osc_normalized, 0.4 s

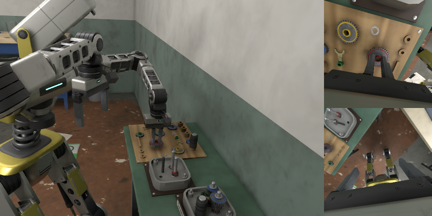R 289 -37 288, 0 0 -100, 0 -100 0, 110. L 367 298 40, 0 0 -100, -82 -57 0, 17. Base. Camera 719 -609 621, -32 86 -40, 93 37 5

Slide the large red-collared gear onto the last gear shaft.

[0.000, 0.000, 0.000, 0.000, 0.000, 0.000, -1.00, 0.223, -0.224, 0.398, 0.000, 0.000, 0.000, 1.00, 0.000, 0.000, 0.000]
